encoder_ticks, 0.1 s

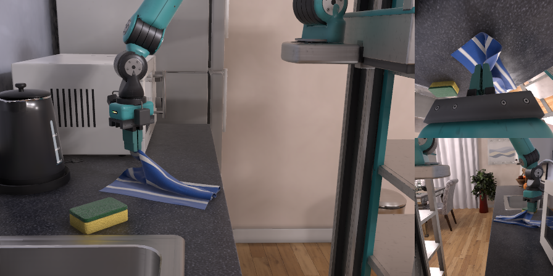R joints -18 65 90 0 25 62, 701 54 96, 0 0 -100, -70 -72 0, 2. Torso joints 917. Camera 566 1057 369, -4 -97 -25, -100 4 1
1841,2790,3073,2048,2329,2757,2,917

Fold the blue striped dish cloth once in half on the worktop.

1840,2798,3057,2048,2337,2741,0,917
